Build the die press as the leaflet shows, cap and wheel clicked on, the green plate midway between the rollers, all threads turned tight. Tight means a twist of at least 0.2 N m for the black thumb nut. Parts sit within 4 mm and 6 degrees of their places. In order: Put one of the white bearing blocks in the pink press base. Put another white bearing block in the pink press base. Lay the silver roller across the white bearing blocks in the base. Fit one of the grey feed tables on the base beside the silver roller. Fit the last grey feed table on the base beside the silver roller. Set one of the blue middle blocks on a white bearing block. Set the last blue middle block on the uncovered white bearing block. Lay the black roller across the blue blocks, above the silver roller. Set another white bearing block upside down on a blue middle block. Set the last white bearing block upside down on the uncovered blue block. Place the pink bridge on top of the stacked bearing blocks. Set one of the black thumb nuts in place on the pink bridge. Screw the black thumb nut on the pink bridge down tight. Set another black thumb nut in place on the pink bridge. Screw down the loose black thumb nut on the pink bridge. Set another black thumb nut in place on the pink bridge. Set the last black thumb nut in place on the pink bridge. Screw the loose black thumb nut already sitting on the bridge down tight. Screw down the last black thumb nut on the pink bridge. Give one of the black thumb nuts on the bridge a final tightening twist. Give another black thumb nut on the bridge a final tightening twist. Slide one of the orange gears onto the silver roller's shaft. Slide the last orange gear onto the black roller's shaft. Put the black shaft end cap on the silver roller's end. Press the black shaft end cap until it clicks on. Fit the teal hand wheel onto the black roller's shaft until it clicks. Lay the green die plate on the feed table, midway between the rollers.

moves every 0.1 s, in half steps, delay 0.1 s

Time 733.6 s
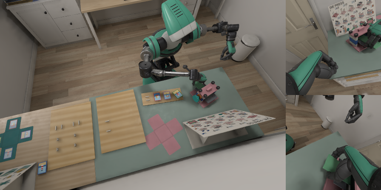C564 R602739390506600494584498554050t515514624i524579625m506580625r490543556l478542551e500701395 L653720435472595487456499590000t513457624i524450625m506447625r490459560l479460555e678724529

R506500491
R510500487500502500500
R512500486
R509498488
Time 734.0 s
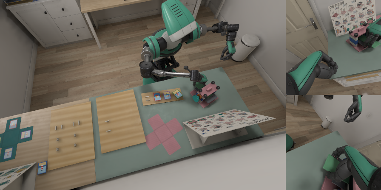C564 R604739388506600494585498553050t515514624i524579625m506580625r490543556l478542551e501701395 L653720435472595487456499590000t513457624i524450625m506447625r490459560l479460555e678724529

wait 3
R500500500
hold
hold
Rt502526495i498487498m500487497
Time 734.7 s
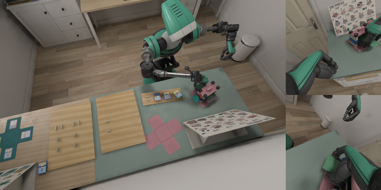C564 R605739387506600494585498553050t515514624i524579625m506580625r490543556l478542551e503701395 L653720435472595487456499590000t513457624i524450625m506447625r490459560l479460555e678724529

Rt501513499i499494500m500494499
Rt500499500i501500500m499500500
Ri501501500m500501500
Rt500499500i500502500m500502500
Rt500499500i500502500m500502500
Rt500497500i500503500m500503500
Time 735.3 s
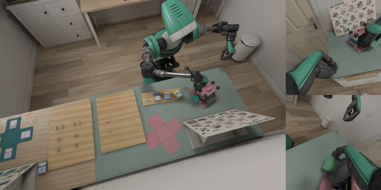C564 R605739387506600494585498553056t515511625i524582626m506582626r490543556l478542551e503701395 L653720435472595487456499590000t513457624i524450625m506447625r490459560l479460555e678724529

Rt500494500i500506500m500506500r500500503l500500502
Rt500495500i500504500m500504500r500499504l501498505
Rt500497500r500498507l501497505
Rl501498505 Lm499501500
R496500505t500501500r500500503l500500503
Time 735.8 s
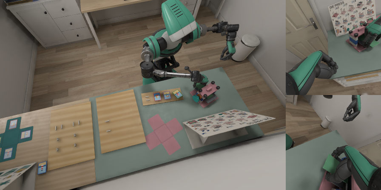C564 R605739387506600494585498553065t514506625i524586626m506587626r490542559l478541554e503701395 L653720435472595487456499590000t513457624i524450625m506447625r490459560l479460555e678724529

R492500513r500500502l500500502
R487498522r500500502l500500502 Lm500502499
R479498535
R474500542r500499501
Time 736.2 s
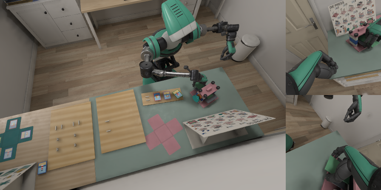C564 R603739389506600494585498553065t514507625i524586626m506587626r490541564l479539558e501701395 L653720435472595487456499590000t513457624i524450625m505447625r490459560l479460555e678724529

R474500542r500499501
R475498531
R475498516
R469500498
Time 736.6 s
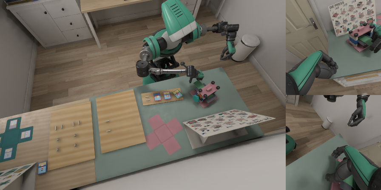C564 R598739397506600493585498553065t514507625i524586626m506587626r490540566l479539559e494700396 L653720435472595487456499590000t513457624i524450625m506447625r490459560l479460555e678724529

R463498483498500501500
R468496477497500502500
R479496478
R493498478498500501500
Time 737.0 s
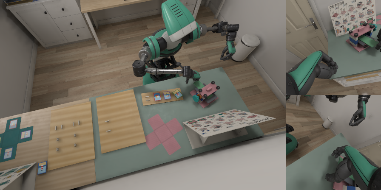C564 R591738395506600492585499553064t515507625i524586626m506587626r490540566l479539559e488700398 L653720435472595487456499590000t513457624i524450625m506447625r490459560l479460555e678724529

R505500476
R514500475
R518500474
R517500473e522508493
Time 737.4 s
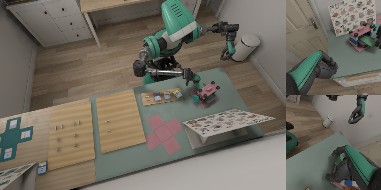C564 R591738390505600492585500553064t515507625i524586626m506587626r490540566l479539559e489700397 L653720435472595487456499590000t513457624i524450625m506447625r490459560l479460555e678724529

R515500476
R510500483
R506500491499500498500
R504500495
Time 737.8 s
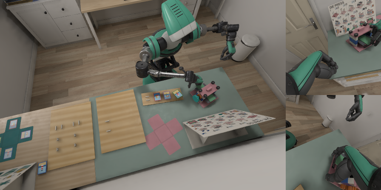C564 R594738384505600492585500553064t514507625i524586626m506587626r490540566l479539559e494701396 L653720435472595487456499590000t513457624i524450625m506447625r490459560l479460555e678724529

hold
R500498500
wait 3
R499500498
R500500497
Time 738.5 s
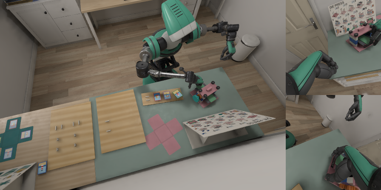C564 R595738384506599491585500553064t514507625i524586626m506587626r490540566l479539559e494702396 L653720435472595487456499590000t513457624i524450625m506447625r490459560l479460555e678724529

hold
hold
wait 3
R502498499
R500498497498500501500
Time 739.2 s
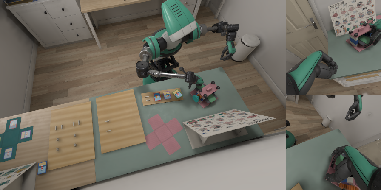C564 R595738383506599491585500553064t515507625i524586626m506587626r490540566l479539559e494702396 L653720435472595487456499590000t513457624i524450625m506447625r490459560l479460555e678724529

hold
R500500500
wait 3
R496498505
R492496513
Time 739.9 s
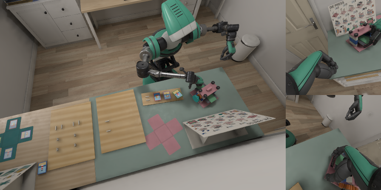C564 R595738383505599491585500553064t514507625i524586626m506587626r490540566l479539559e495701396 L653720435472595487456499590000t513457624i524450625m506447625r490459560l479460555e678724529

R485484524
R481468531t501497500i500504500m500503500
R479446533t500491500i500509500m500509500
R481432531t500486500i500514500m500514500
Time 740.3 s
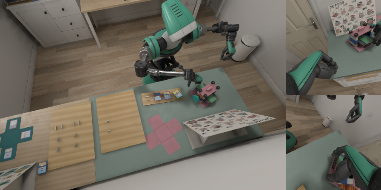C564 R592735387506599490585500553065t515507625i524587626m506587626r490540566l479539559e491700397 L653720435472595487456499590000t513457624i524450625m506447625r490459560l479460555e678724529

R485424524t500484498i500515498m500517499
R491426514
R498442507
R501460502
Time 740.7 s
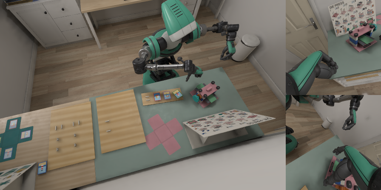C564 R589720392505599490585500553096t515490623i524604624m507605625r490540566l479539559e489694399 L653720435472595487456499590000t513457624i524450625m506447625r490459560l479460555e678724529

R500480500
hold
hold
hold
hold
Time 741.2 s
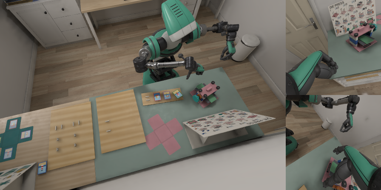C564 R589715393505599491585501553096t515488623i524605624m507607625r490540566l479539559e491692400 L653720435472595487456499590000t513457624i524450625m506447625r490459560l479460555e678724529

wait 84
Lt499503501i501496501m501496501r499500501
Lt499526504i503474504m501475504r500500502l500500502
Lt498549501i503455502m501459503r500500504l500501504
Lt501551497i500453498m500458500l500501504
Li498468495m499470497
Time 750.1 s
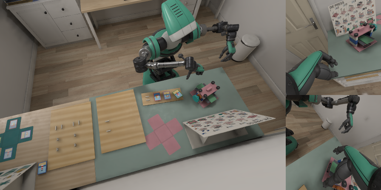C564 R589715393505599491585501553096t515488623i524605624m507607625r490540566l479539559e491692400 L653720435472595487456499590039t512479628i527426629m507425629r490459562l479460557e678724529

Li497486496m499484496r500500502
Lt501505499m500493498
Lt501501500
hold
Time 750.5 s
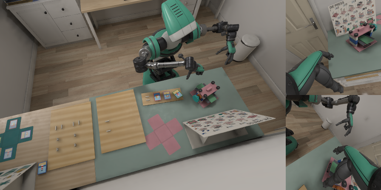C564 R589715393505599491585501553096t515488623i524605624m507607625r490540566l479539559e491692400 L653720435472595487456499590096t513513623i524395624m506394625r490459565l479461559e678724529

hold
Lt501500500
Lt501500500
hold
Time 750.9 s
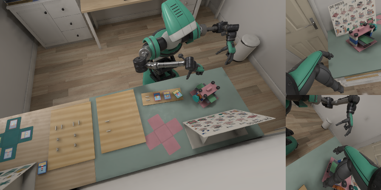C564 R589715393505599491585501553096t515488623i524605624m507607625r490540566l479539559e491692400 L653720435472595487456499590096t514512623i524395624m506394625r490459566l479461559e678724529

hold
hold
hold
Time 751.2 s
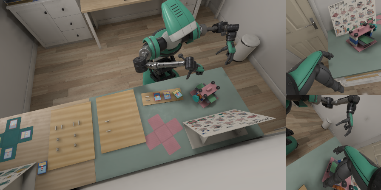C564 R589715393505599491585501553096t515488623i524605624m507607625r490540566l479539559e491692400 L653720435472595487456499590096t515512623i524395624m506394625r490459566l479461559e678724529

hold
hold
hold
hold
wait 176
done
